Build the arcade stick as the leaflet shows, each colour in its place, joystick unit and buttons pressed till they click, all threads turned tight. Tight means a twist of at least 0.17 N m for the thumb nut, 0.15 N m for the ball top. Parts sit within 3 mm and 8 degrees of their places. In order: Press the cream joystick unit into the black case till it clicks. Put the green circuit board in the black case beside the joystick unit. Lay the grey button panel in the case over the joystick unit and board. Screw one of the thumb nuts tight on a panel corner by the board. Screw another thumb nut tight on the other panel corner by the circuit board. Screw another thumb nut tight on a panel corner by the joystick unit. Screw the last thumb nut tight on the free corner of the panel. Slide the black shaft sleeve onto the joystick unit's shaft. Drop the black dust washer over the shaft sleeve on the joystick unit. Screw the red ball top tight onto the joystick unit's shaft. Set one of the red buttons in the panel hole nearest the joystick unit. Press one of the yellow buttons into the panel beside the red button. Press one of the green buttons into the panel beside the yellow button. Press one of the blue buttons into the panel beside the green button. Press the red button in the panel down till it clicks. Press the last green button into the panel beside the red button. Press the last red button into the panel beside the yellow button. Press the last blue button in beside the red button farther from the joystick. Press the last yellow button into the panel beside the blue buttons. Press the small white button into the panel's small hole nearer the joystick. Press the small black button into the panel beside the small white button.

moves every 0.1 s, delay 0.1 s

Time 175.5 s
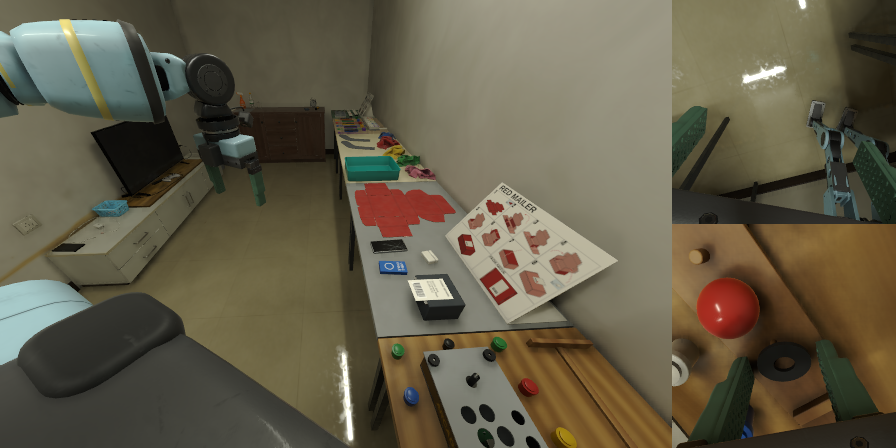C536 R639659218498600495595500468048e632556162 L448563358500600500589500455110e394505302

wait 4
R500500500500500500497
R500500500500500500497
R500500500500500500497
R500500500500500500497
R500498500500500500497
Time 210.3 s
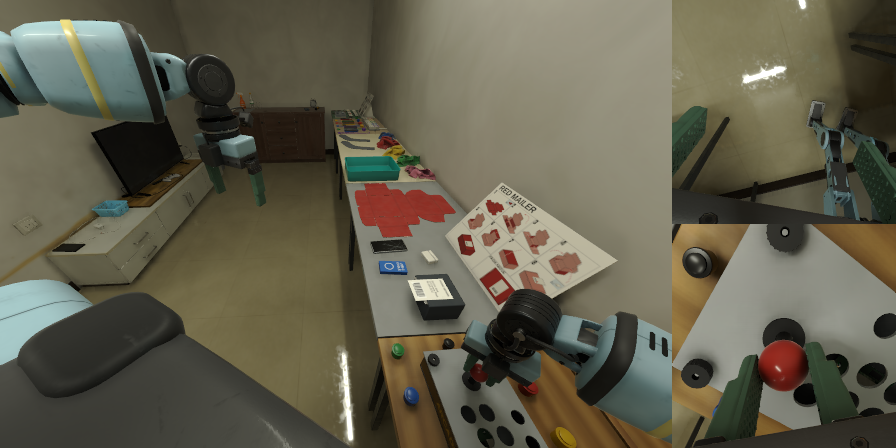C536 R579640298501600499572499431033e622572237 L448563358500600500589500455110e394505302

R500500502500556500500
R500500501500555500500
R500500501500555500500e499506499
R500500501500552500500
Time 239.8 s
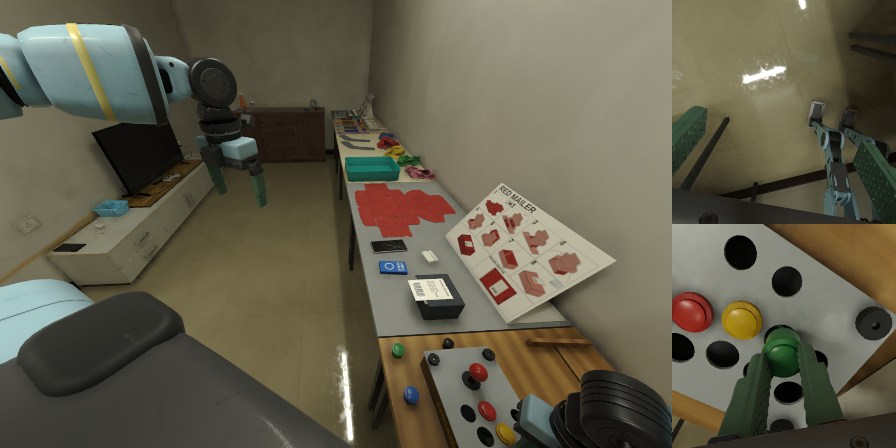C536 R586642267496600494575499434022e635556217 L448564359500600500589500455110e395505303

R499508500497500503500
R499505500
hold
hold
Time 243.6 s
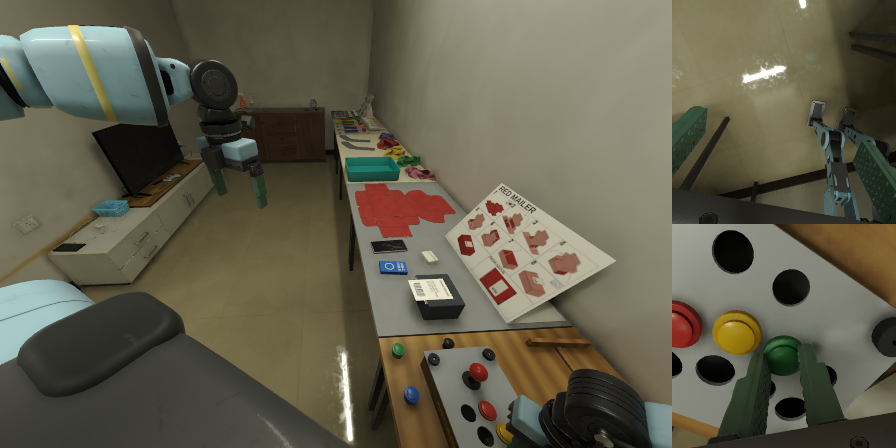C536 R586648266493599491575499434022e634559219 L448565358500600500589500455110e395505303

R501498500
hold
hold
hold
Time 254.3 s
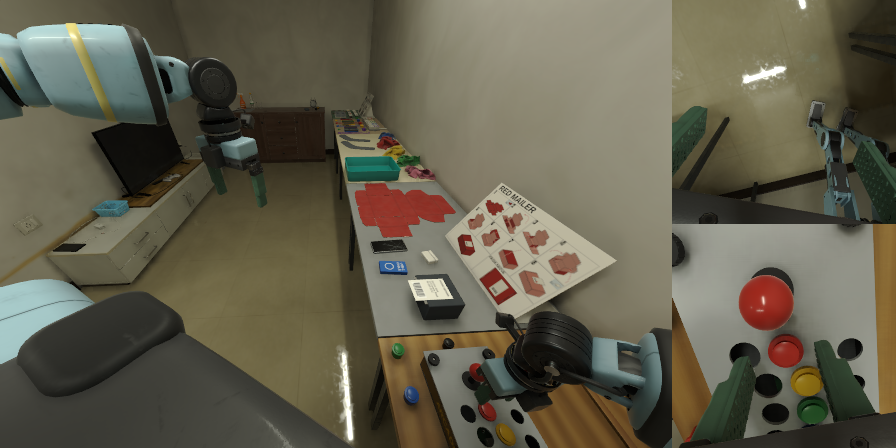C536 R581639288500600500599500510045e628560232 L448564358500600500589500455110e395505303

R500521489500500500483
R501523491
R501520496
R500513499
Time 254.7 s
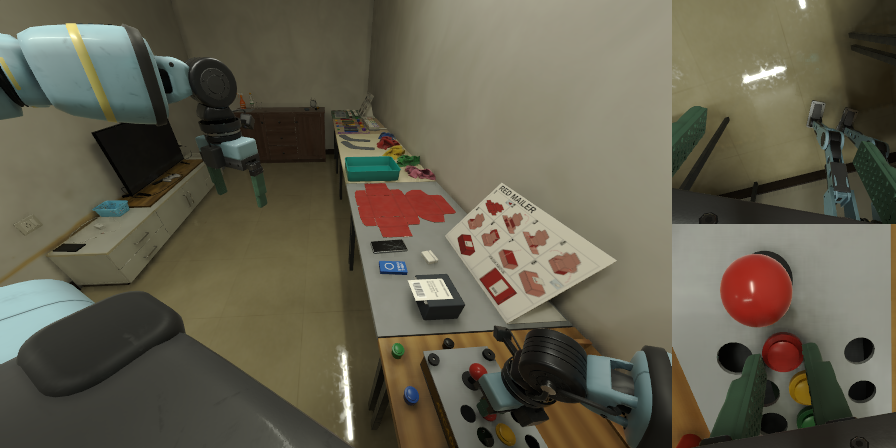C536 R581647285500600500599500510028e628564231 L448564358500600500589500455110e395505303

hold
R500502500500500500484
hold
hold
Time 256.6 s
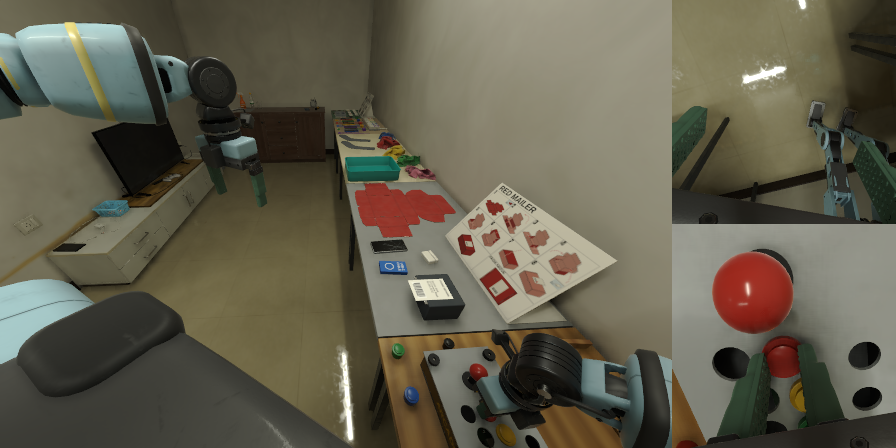C536 R581649284500600500599500510022e628565231 L448564358500600501589500455110e394505303

R500499500500500501510
R500498500500500501507
R500491499
R499480500
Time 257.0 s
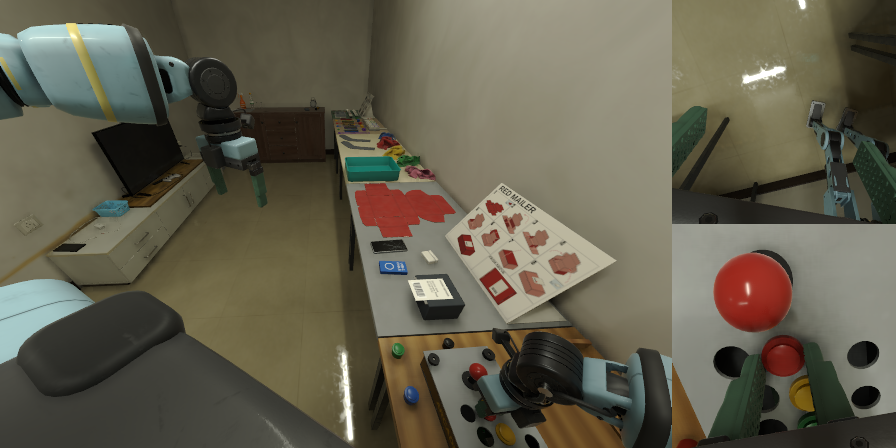C536 R581648285500600500599500510030e628565231 L448564359500600501589500455110e395505303

R497468503500500500503
R492462508500500500506
R480469519e489484523
R468481530499500500508
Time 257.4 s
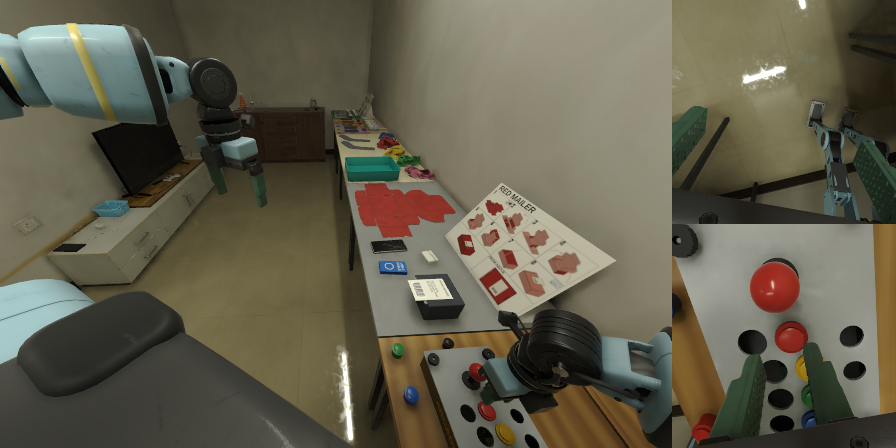C536 R580635287500600501599500510029e629559231 L448564359500600500589500455110e395505303

R463490536
R463496537500500500503
R463500536
R463503536
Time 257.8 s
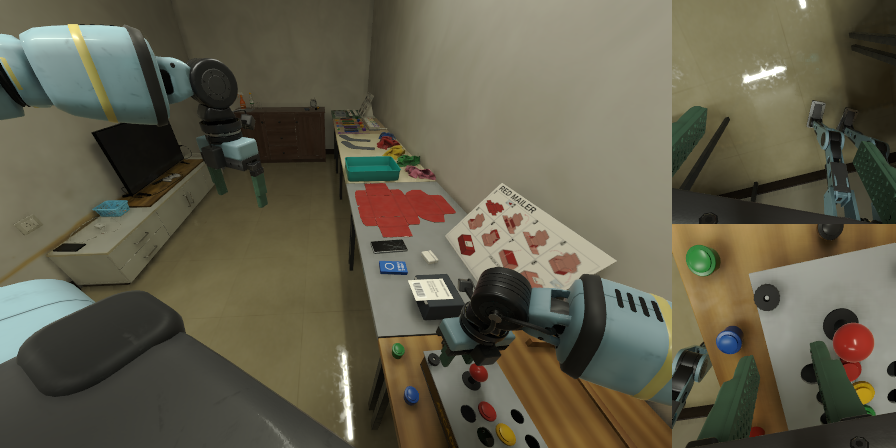C536 R563630303500600500599500510039e617557248 L448564359500600500589501455110e395505303

R464510535
R466517534500500500505
R472527528
R480533520501500500500
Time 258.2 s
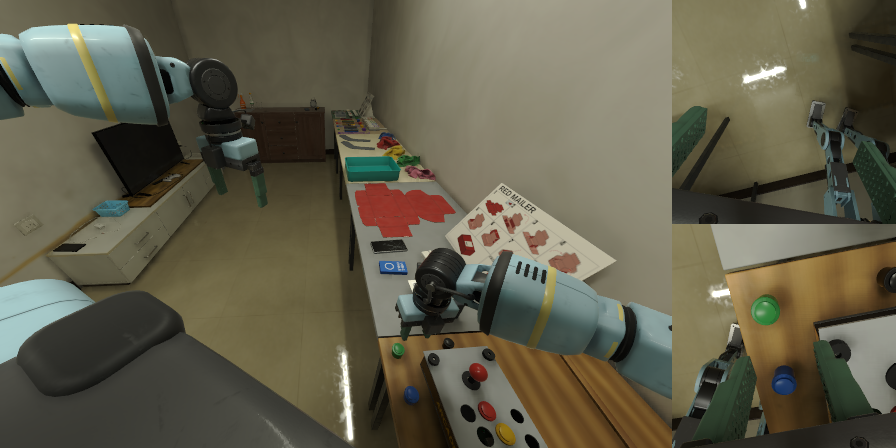C536 R548635319500600499599500510044e600562263 L448564359500600500589501455110e395505303

R490530510
R497523504
R500513501
hold
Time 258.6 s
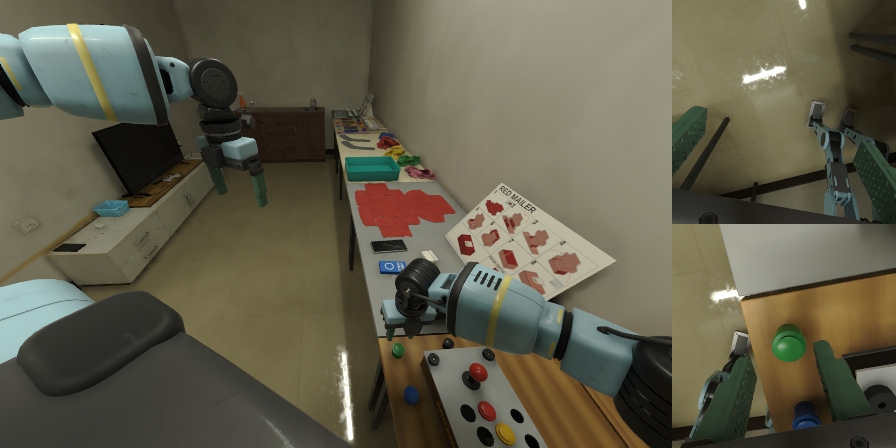C536 R543647323500600500600500510044e590569267 L448564359500600500589501455110e395505303

hold
R502510495500500500489
R504521491500500500484
R503524492
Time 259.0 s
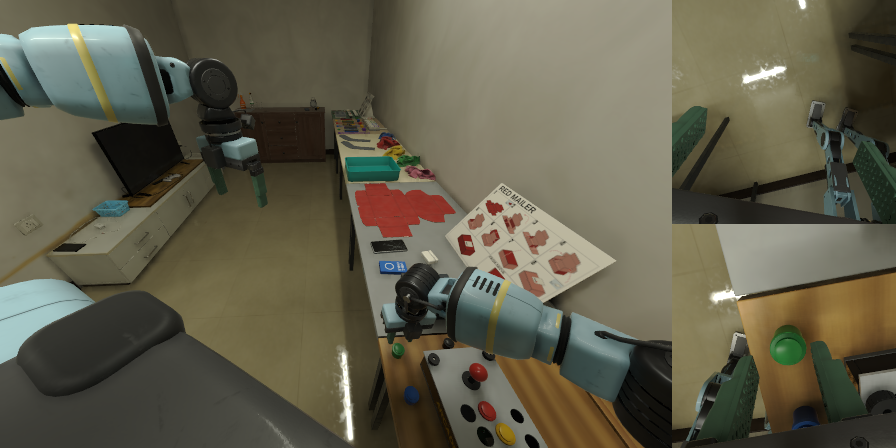C536 R544650321500600500599500510033e591571266 L448564359500600500589500455110e395505303

R501520497
R500512499
hold
hold
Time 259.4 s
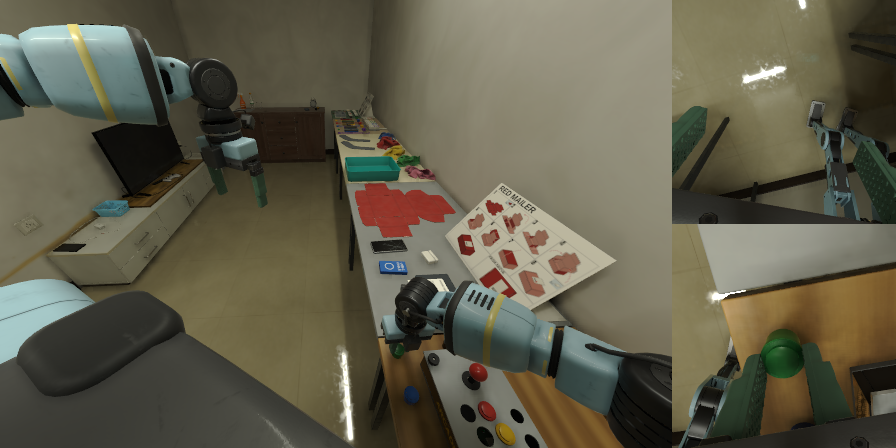C536 R544657320500600500599500510028e590575265 L448564359500600500589500455110e395505303

R500501500500500500484
hold
hold
hold
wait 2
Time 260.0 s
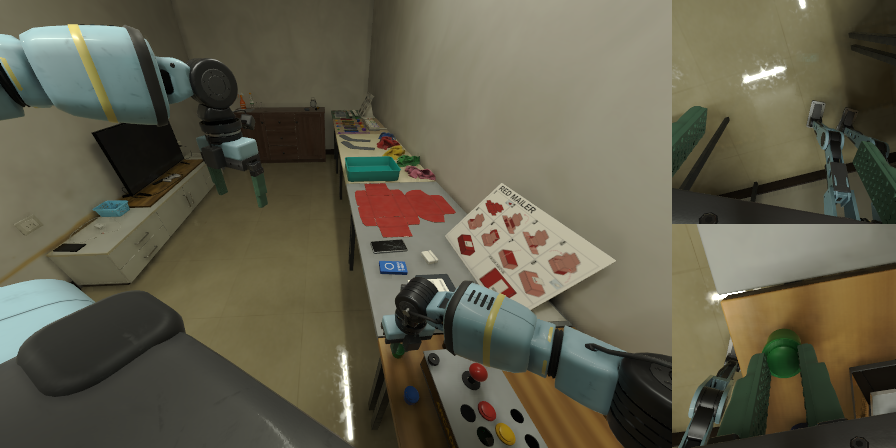C536 R545657320500600500600500510022e590575265 L448564359500600500589500455110e395505303

R500490500e504491502
R500478500
R501465499
R503458495500501500500
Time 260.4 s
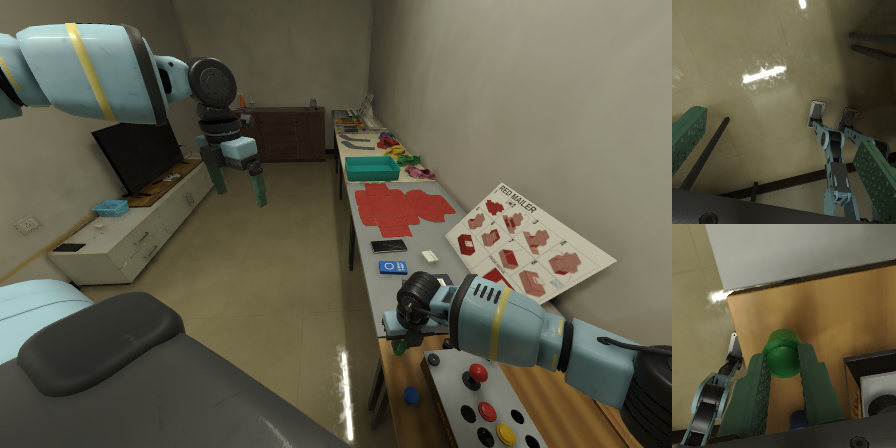C536 R544652320500600500600500510022e592572265 L448564358500600500589501455110e394505303

R513463483
R524473469499501500500
R530484461
R532493458
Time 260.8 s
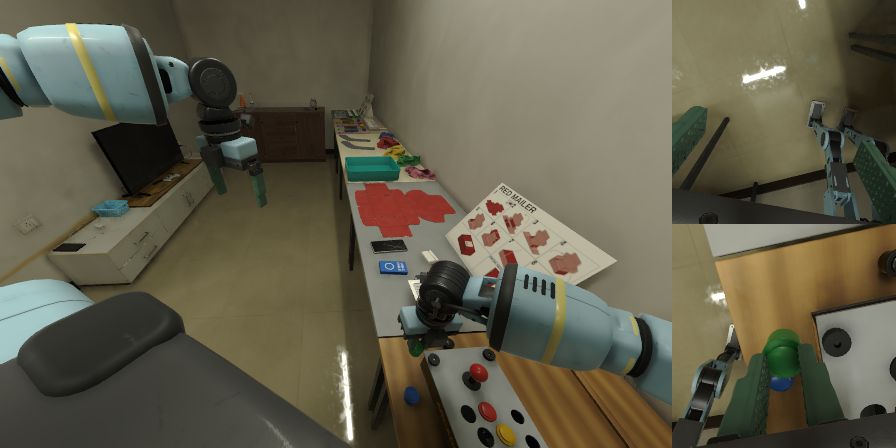C536 R552636310500600500600500508022e603562261 L448564358500600500589500455110e395505303

R532499457499501500500
R532501457e533494464
R531504460
R527508465500501499500
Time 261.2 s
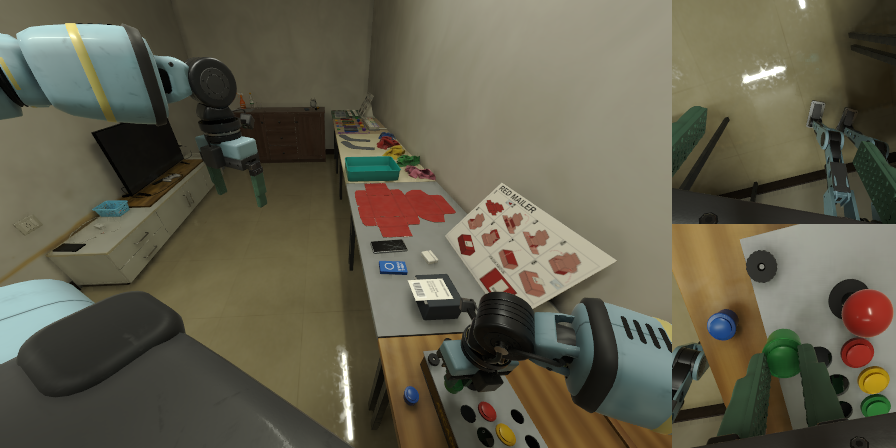C536 R565635291500600500600500507022e619559245 L448564358500600500589500455110e395505303

R516515478
R505517493
R500512500499500500500
hold
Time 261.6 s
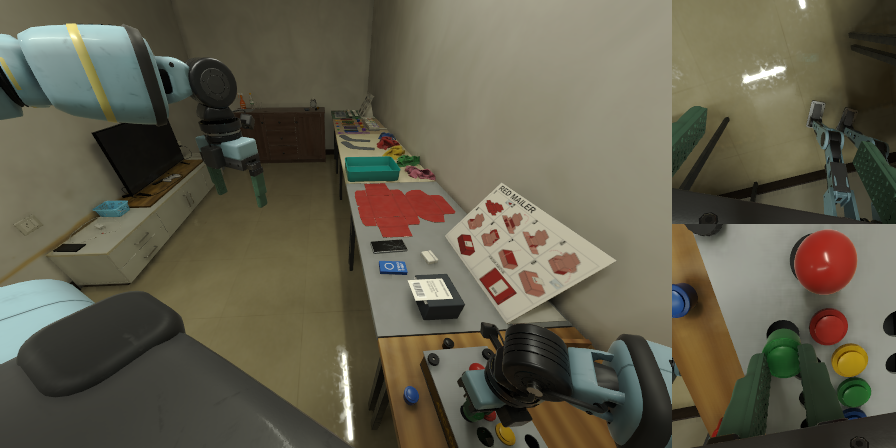C536 R571641284501600500600499507022e626561236 L448564359500600500589500455110e394505303

hold
hold
R500504501
R500507501
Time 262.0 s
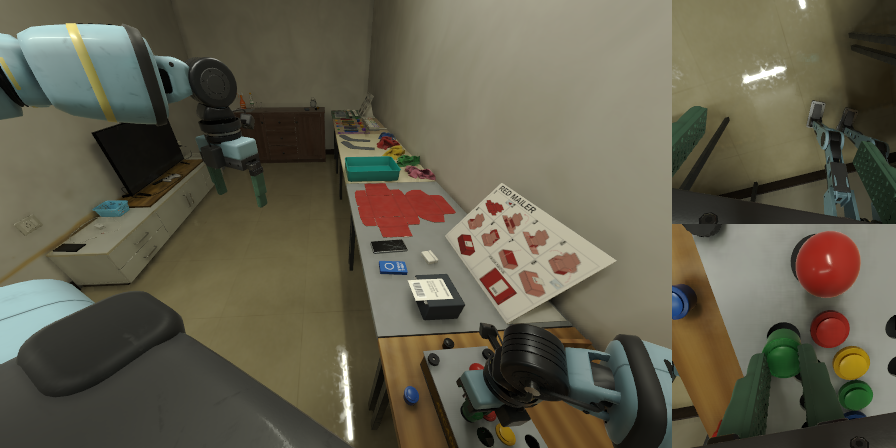C536 R571641284501600500600499507022e625562236 L448564359500600500589500455110e395505303

R500508500
R500506500
R500504500
hold
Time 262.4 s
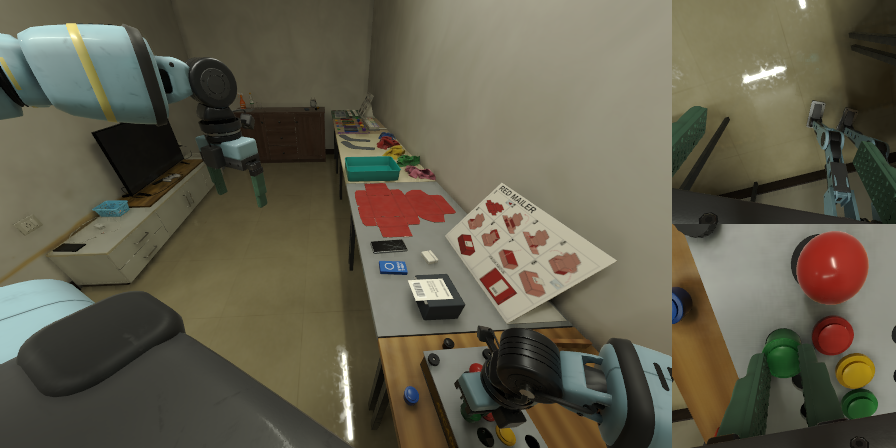C536 R571644284501600500600499507022e625564236 L448564358500600500589500455110e395505303

hold
hold
R500507500
R500514500
R500516500
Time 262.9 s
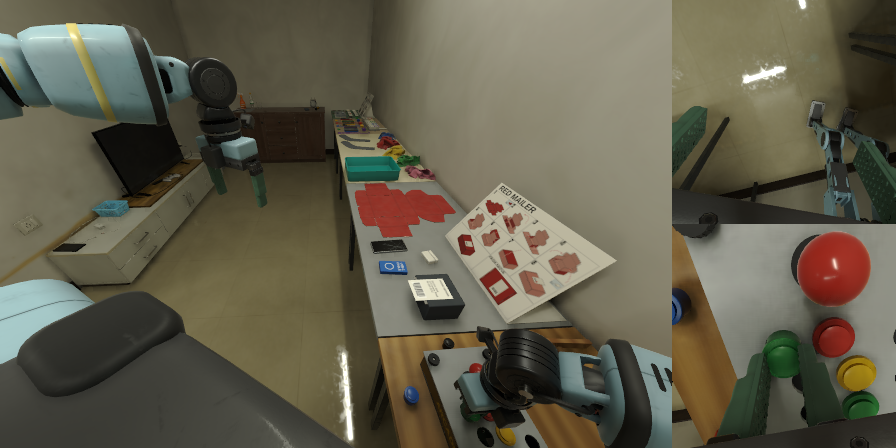C536 R571646284501600500600499507022e625565237 L448564359500600500589500455110e395505303

R500514500
R500516500
R500519500e497507502
R500514500e498504502
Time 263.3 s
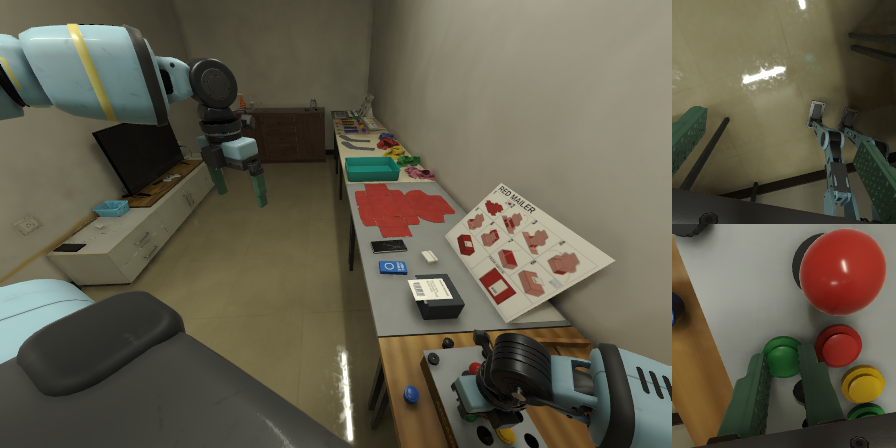C536 R572649285501600500600499507022e624567238 L448564359500600501589500455110e395505304

R500508499
R500502500
R500498500500500500500
R500497500
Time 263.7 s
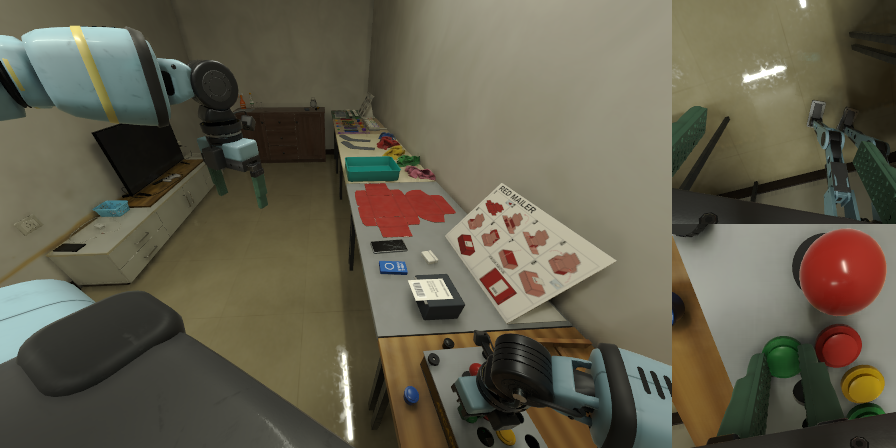C536 R571649284501600500600499507022e624566237 L448565359499600500589501455110e395505303

hold
hold
hold
R500498500500500500510
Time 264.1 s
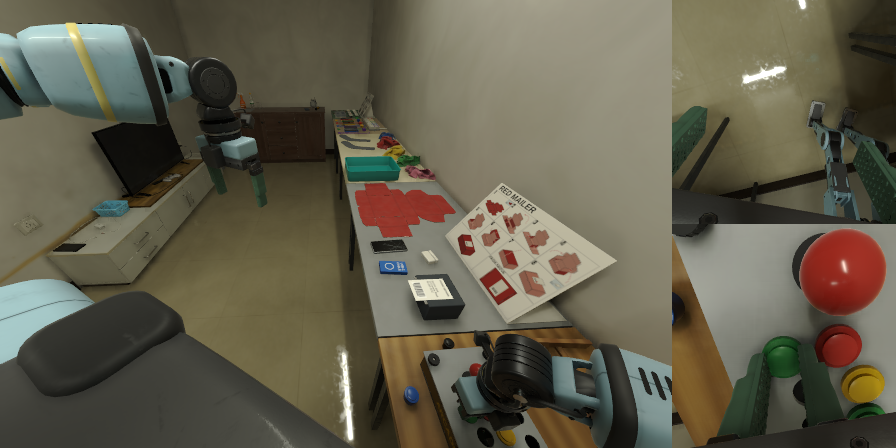C536 R571649284501600500600499507022e624566237 L448564359500600500589500455110e394505303

R500498500500500500508
R499492499
R497487495500500500504
R489488485500499500500
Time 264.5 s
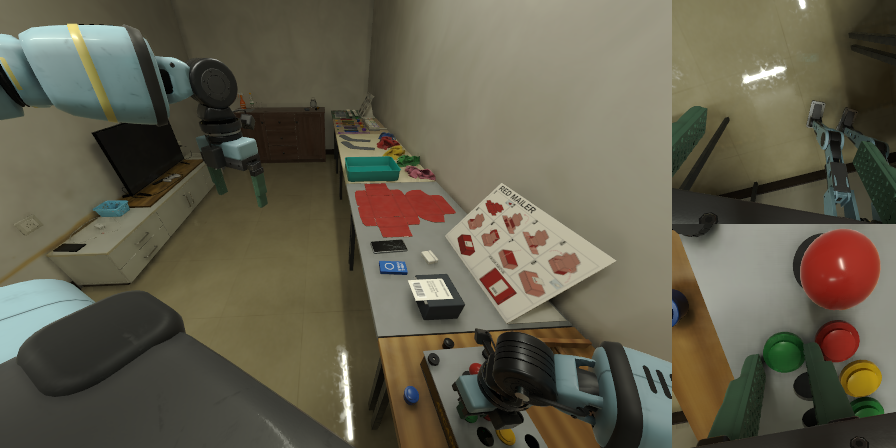C536 R571646284501600500600499507030e624565237 L448564359500600500589500455110e395505303

R479493473500499500506
R474498466e499503501
R472500464499499500500
R471501464
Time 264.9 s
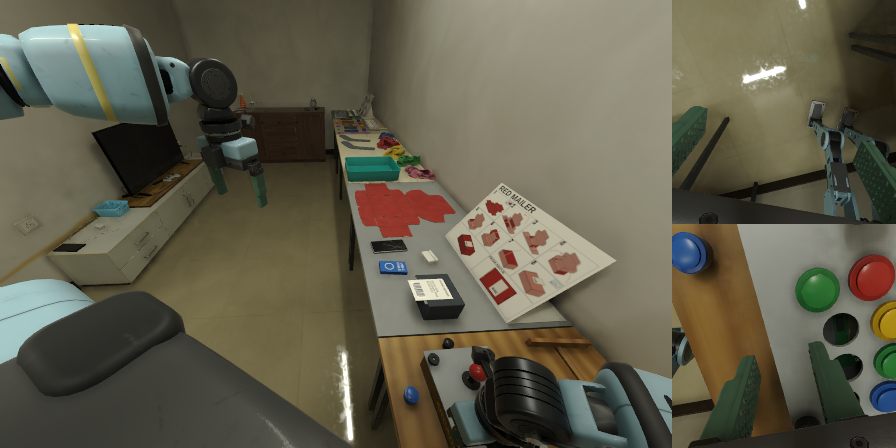C536 R563643274501600501600499507037e625565236 L448564359500600500589500455110e395505303

R471502464500499501505
R473503466
R477505470500500500504e490514509
R483508479499499500500e491511508
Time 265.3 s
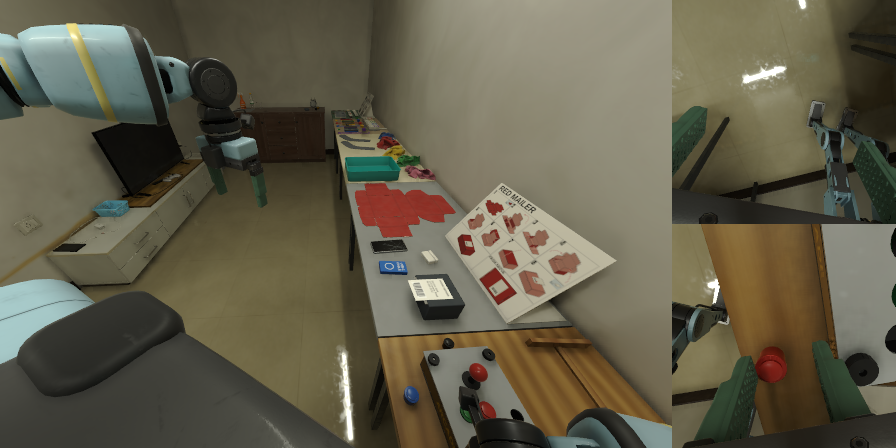C536 R549644257500600501600500509046e622570238 L448564359500600500589500455110e395505303

R490509487e494510504
R495506494
hold
hold
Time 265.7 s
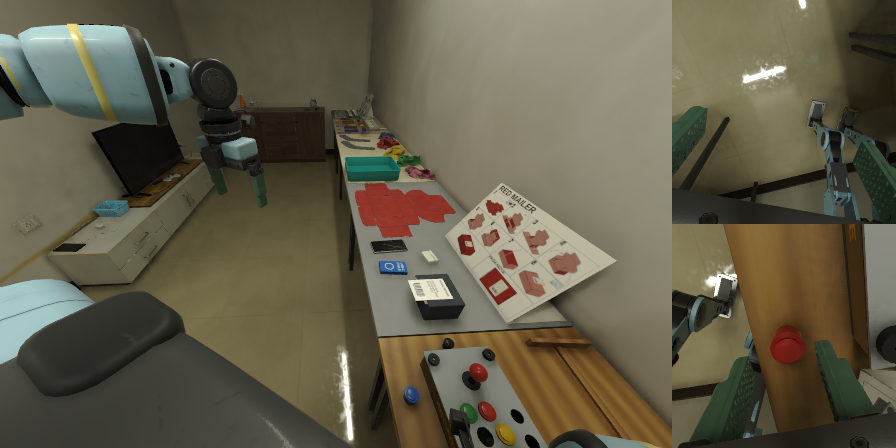C536 R545647252500600500600500510046e619575241 L448564359500600500589500455110e395505303

hold
R502510495500500500487
R503521491500500501482
R502524493
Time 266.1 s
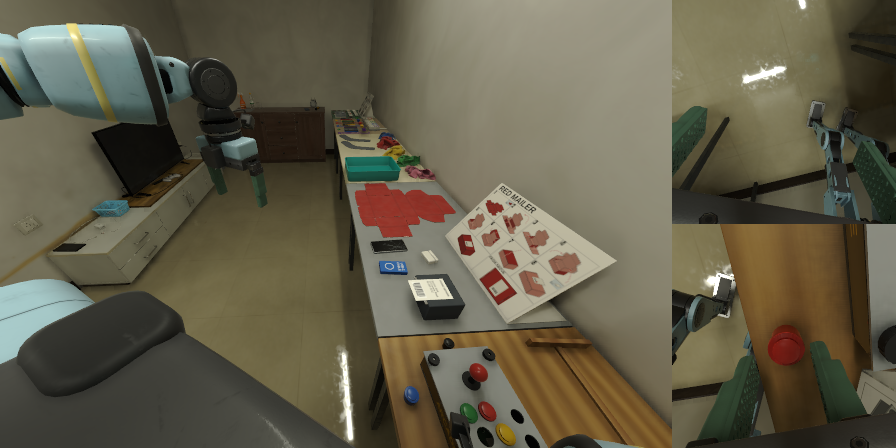C536 R546650250500600500600500510032e619576240 L448564359500600500589500455110e395505303

R501520497
R500512499
R500504500
hold
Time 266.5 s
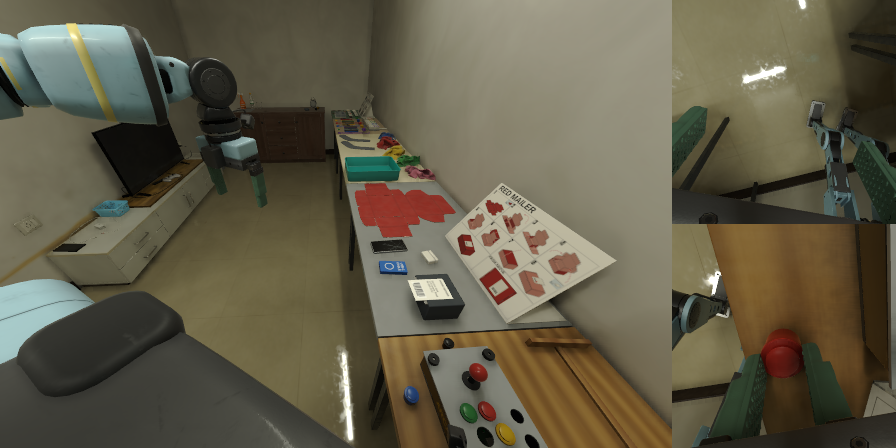C536 R546657249499600500599501510028e619581237 L448564359500600500589500455110e395505303

R500501501500500500484
hold
hold
hold
hold
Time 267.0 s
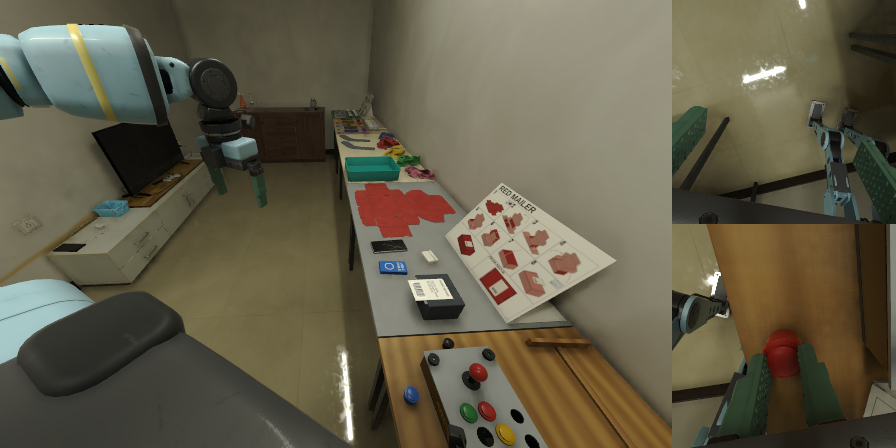C536 R546657249500600500599500510022e619581237 L448564359500600500589500455110e395505303

hold
R500491500e501493503
R501479501e504486504
R507468506e508477501 L500500500
R515464513500501499500e512471497
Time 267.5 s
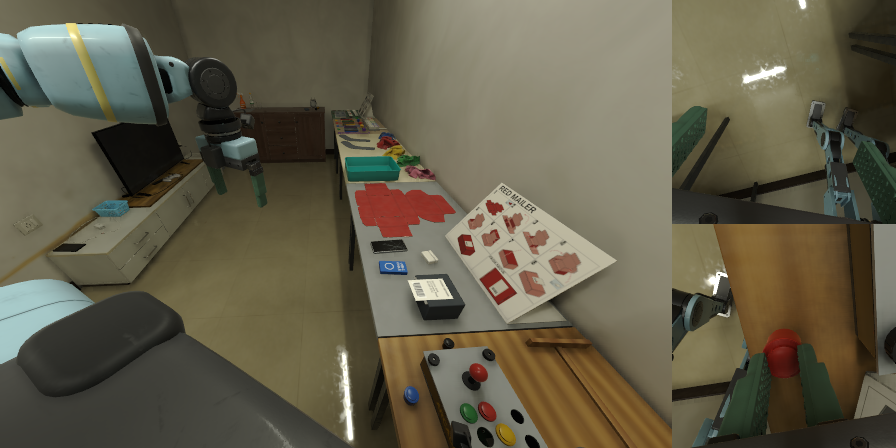C536 R547651250499600500600501510022e620578238 L448564358500600500589501455110e395505303

R526470522e516468489
R535480530e518471483
R539486535500501500500e515475482
R540490536
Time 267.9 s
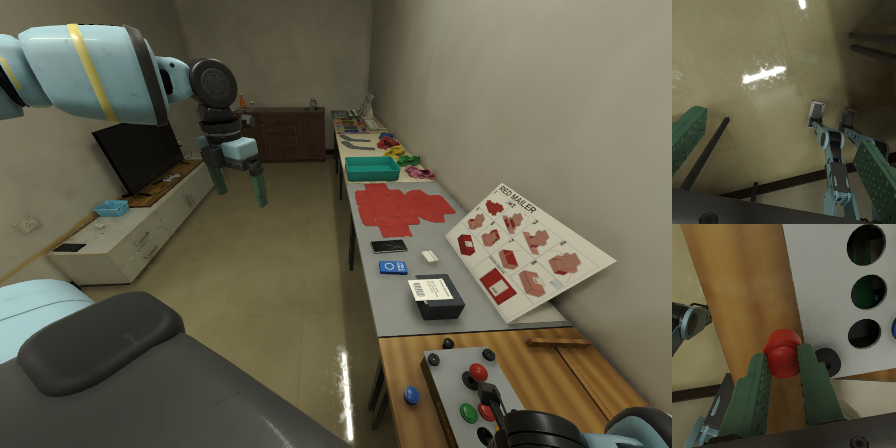C536 R559639260500600500600500509022e626564234 L448564359500600500589500455110e395505303

R538493536500501499500
R534498531500501499500
R521507518
R507516506
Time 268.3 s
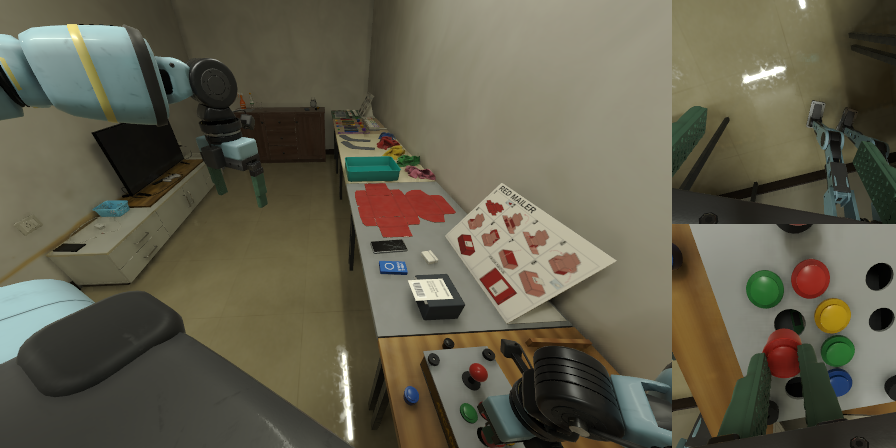C536 R574637273501600499600499507022e630559228 L448564359500600500589500455110e395505303

R500513500
hold
hold
hold
R499505500
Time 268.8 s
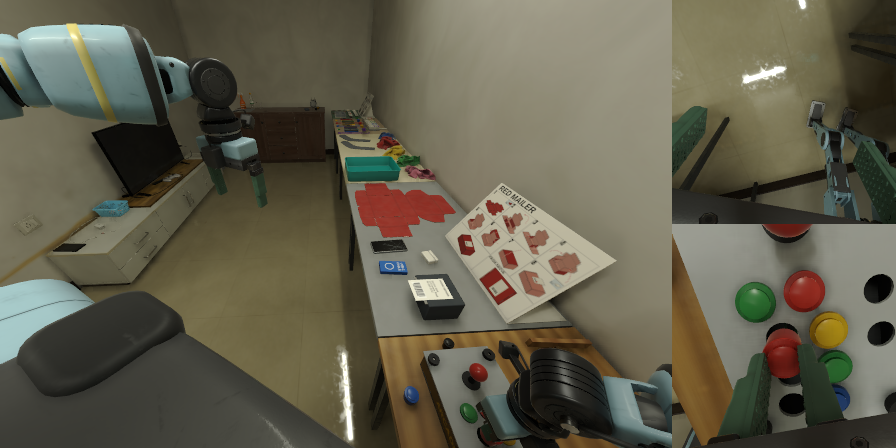C536 R575641275501600500600499507022e630561228 L448564359500600500589500455110e395505303

R499508501
R499509501
R500507500
R500504499
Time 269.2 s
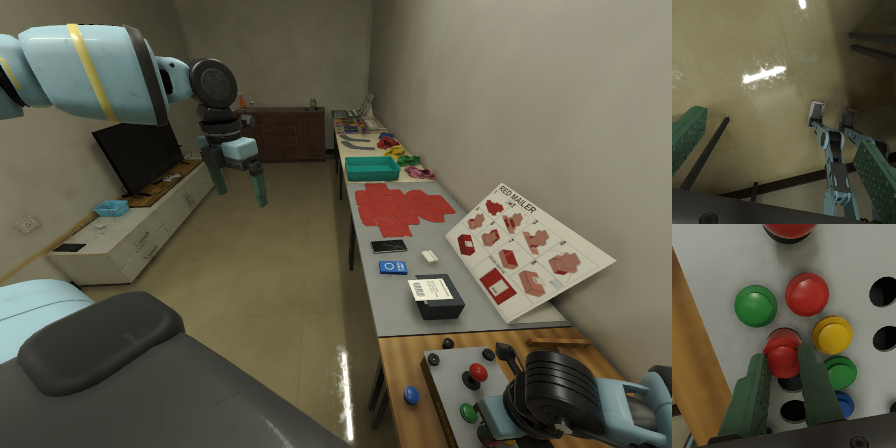C536 R575644275501600500600499507022e629562229 L448564359500600500589500455110e395505303

Re500497502
R500500500
hold
R500501500
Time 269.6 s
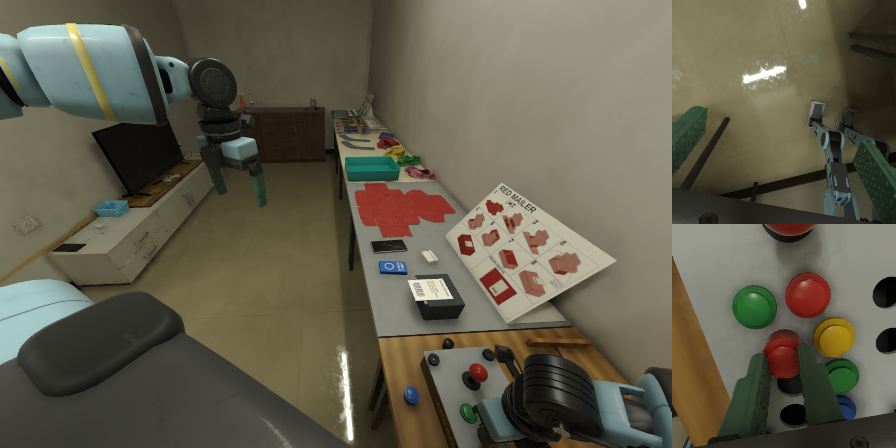C536 R575645275501600500600499507022e629562229 L448564358500600500589501455110e395505303

R500508500
R500514500
R500515500
R500514500
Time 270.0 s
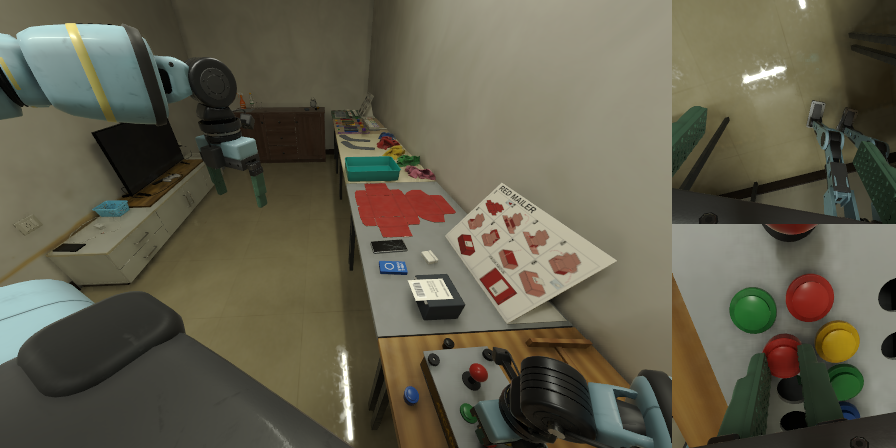C536 R575648275501600500600499507022e629564229 L448564358500600500589500455110e395505303

R500516500
R500520500
R500515500
R501501502 L502501503
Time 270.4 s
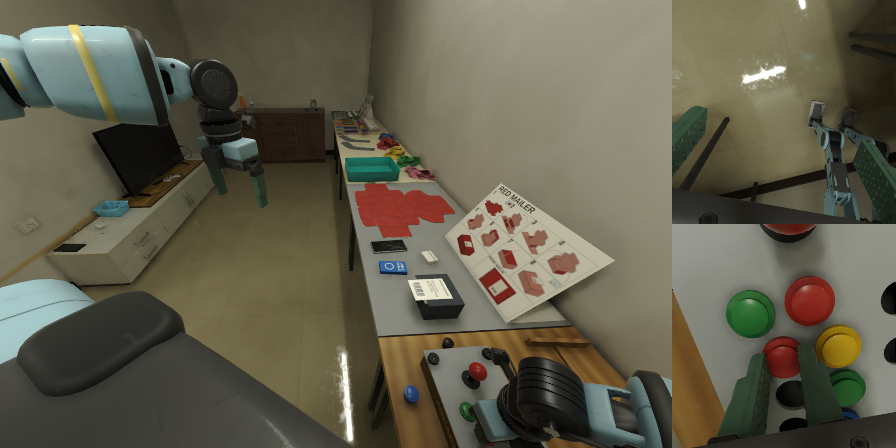C536 R576649276501600500600499507022e629565231 L448564359500600501589500455110e395505304

hold
hold
hold
hold
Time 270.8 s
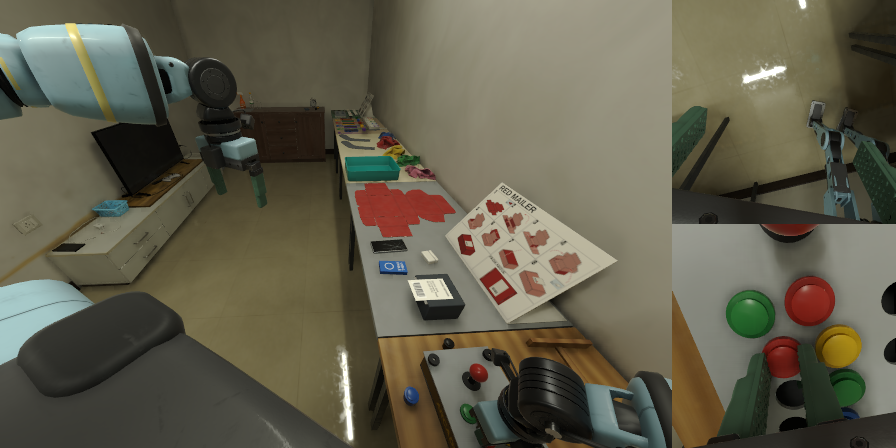C536 R575648275501600499600499507022e629565229 L448564358500600500589501455110e395505303

hold
R500500502
R500499502
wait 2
R500500502501500500510
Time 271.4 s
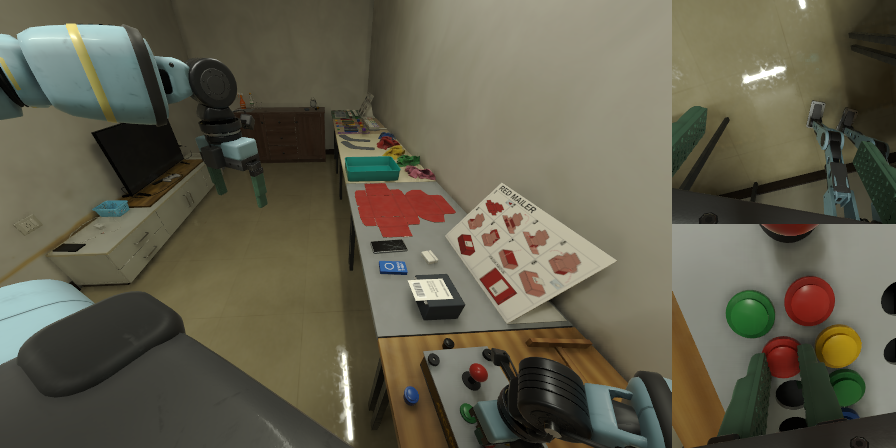C536 R575649275501600499600499507022e629565229 L448564358500600500589500455110e394505303

R500500503501500500509
R499493503
R494485504501500500505
R481486514
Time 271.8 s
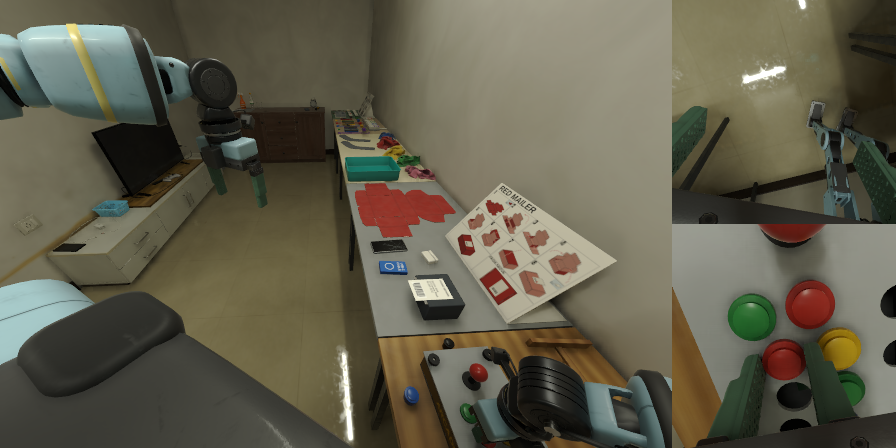C536 R575647276501600500600499507031e629564229 L448564358500600500589500455110e395505303

R467493524500499500503e479500535
R460498530e471503542
R458500531500499500503e468505541 L499501501
R459503529
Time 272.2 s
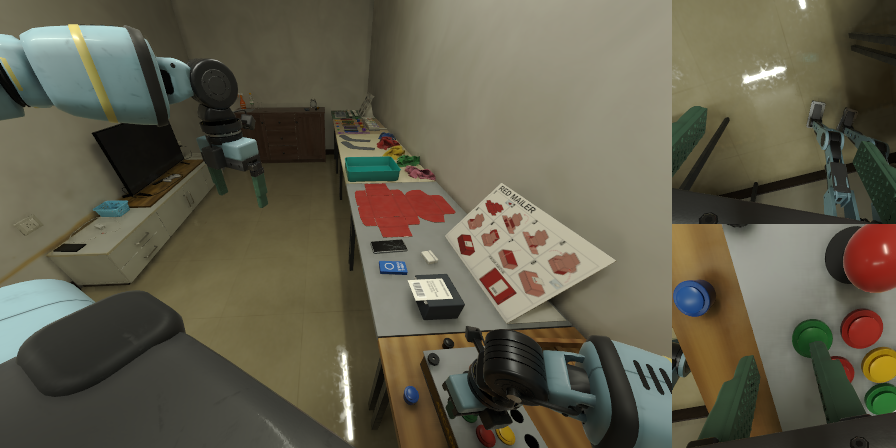C536 R565644284501600501600499508039e621564243 L448564359500600501589501455110e395505303

R463504527500499501504
R473507519
R484509512
R493506506
